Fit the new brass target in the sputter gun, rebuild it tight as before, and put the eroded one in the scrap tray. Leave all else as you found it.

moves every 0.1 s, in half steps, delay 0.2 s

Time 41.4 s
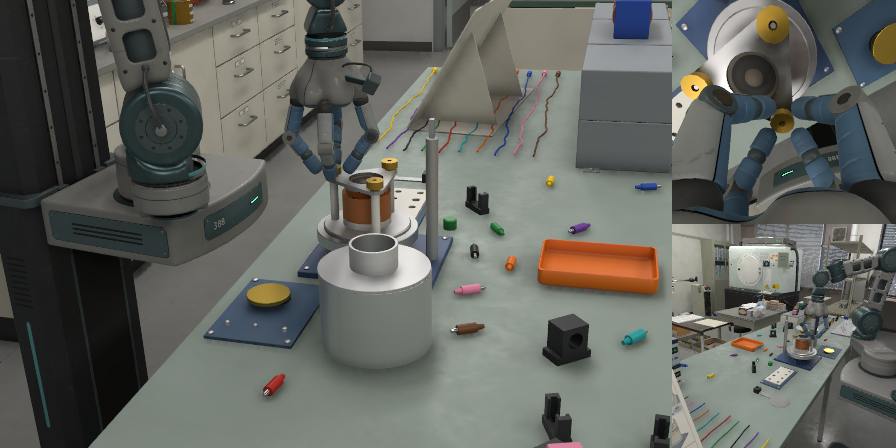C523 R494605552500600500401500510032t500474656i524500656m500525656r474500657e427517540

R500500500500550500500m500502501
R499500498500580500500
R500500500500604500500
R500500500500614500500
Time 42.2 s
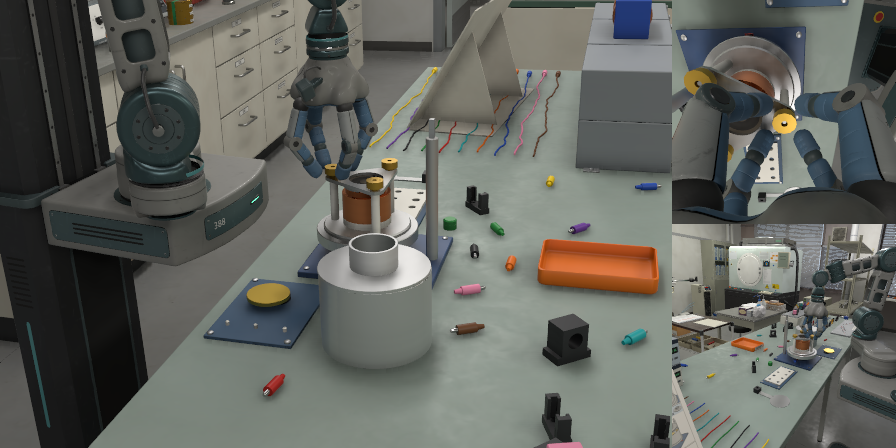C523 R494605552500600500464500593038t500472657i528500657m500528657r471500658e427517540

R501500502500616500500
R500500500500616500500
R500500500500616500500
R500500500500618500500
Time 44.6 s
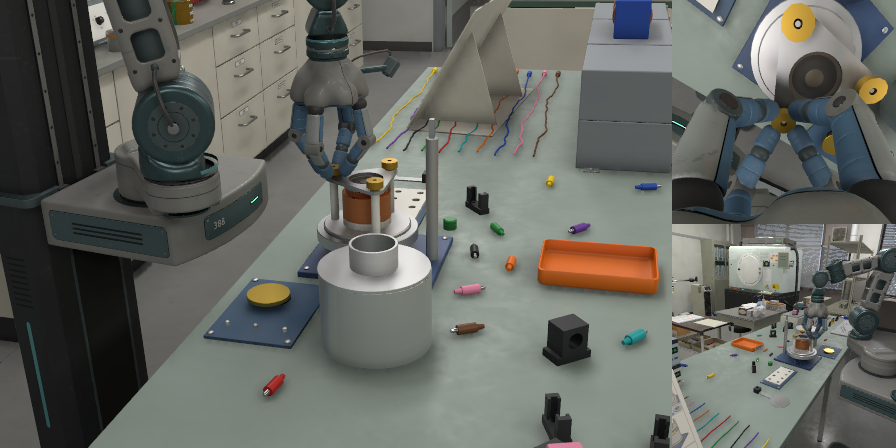C523 R494605552500600500466500406019t500480656i519500656m500518656r481500656e427518542

R500496500500384500500
R500496500500382500500
R499498498500382500500
R499498498500384500500
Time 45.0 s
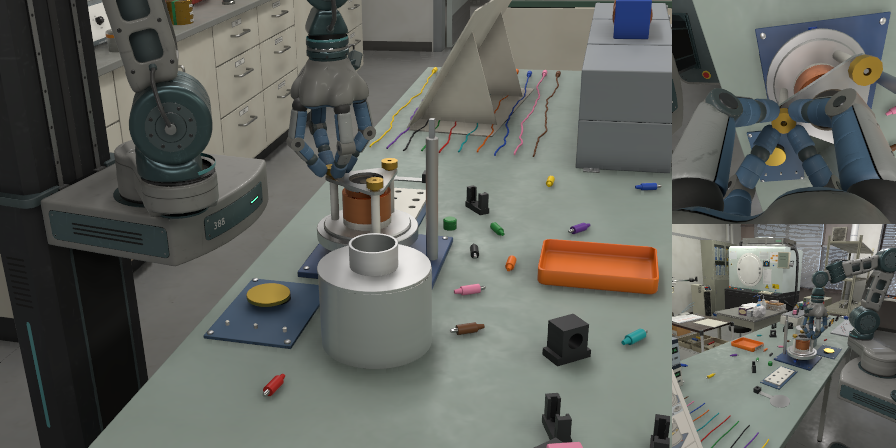C523 R495605552500600500548500412019t500480656i519500656m500518656r481500656e427518541

R499498498500384500500
R499498498500382500500
R497498500500382500500
R497498500498384501500
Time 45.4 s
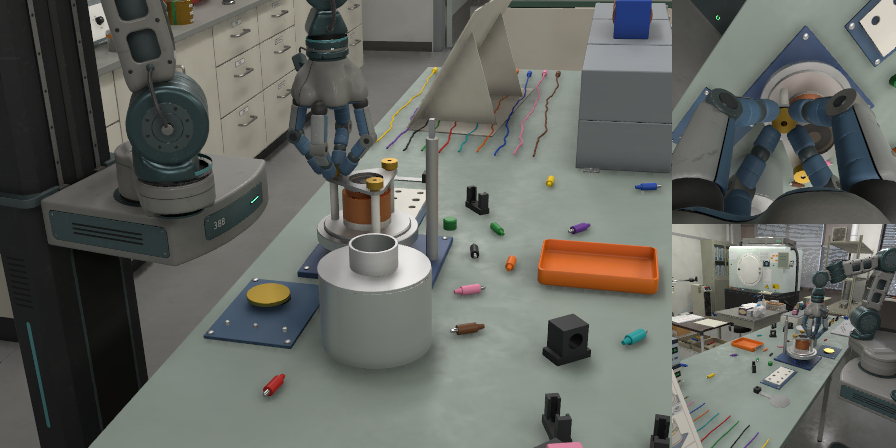C523 R495605552501600500598499480019t500480656i520500656m500518656r482500656e427517541

R497498500498384501500
R499498498498384501500
R499498498498384501500
R499498498500384500500
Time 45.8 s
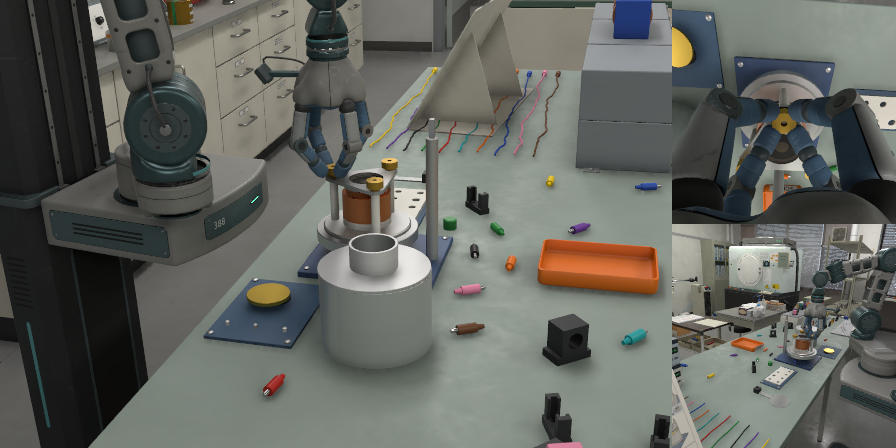C523 R495605552500600500578500562019t500481656i519500656m500518656r482500656e427517541

R498498497500382500500
R498498497500382500500
R499498498498384501500
R498498497498384501500
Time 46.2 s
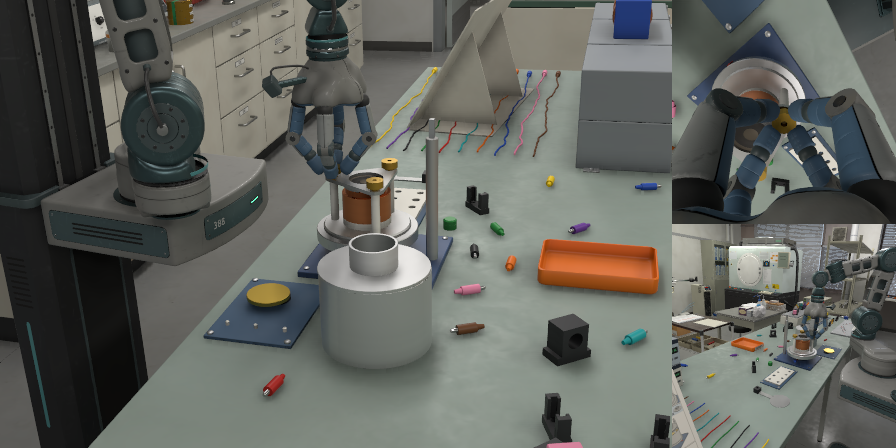C523 R495605552500600500503500600019t500481656i519500656m500519656r482500656e427517541

R498498497500384500500
R498498497500384500500
R498498497500388500500
R500498497500408500500
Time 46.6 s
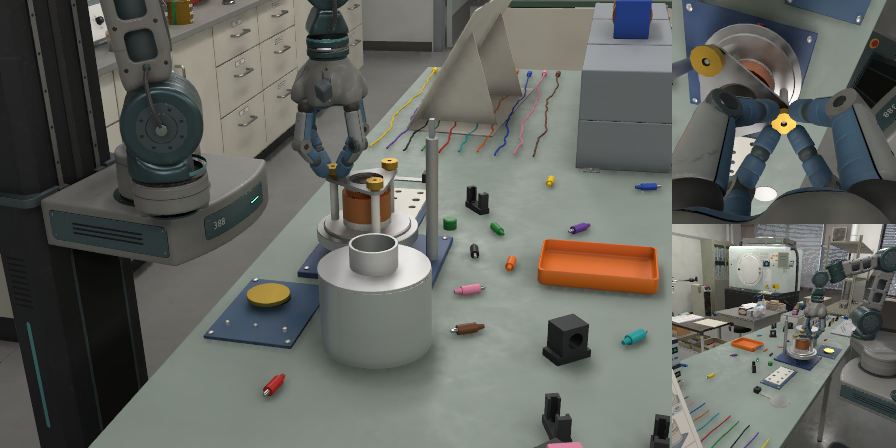C523 R495605552500600500426500567019t500481656i519500656m500518656r481500656e427517541

R500498497500432500500t500507497i488500494m500489494r512500494
R500498497499462498500t500502499i496500498m500496498r504500498
R500498497499486498500t500499500i501500500m500501500r499500500
Rt500497500i503500500m500503500r497500500
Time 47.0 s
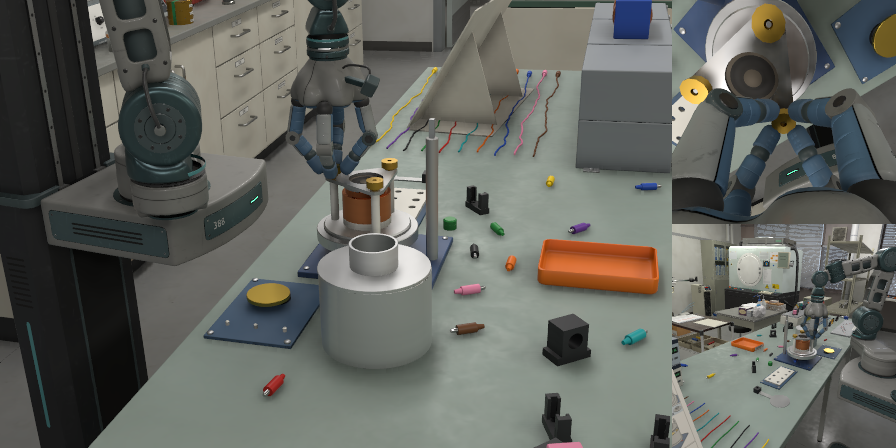C523 R494605552500600500401500512019t500480656i519500656m500519656r481500656e427517541

Rt500495500i505500500m500505500r496500500
hold
hold
R498500501500524500500t500498500i503500500m500503500r497500500
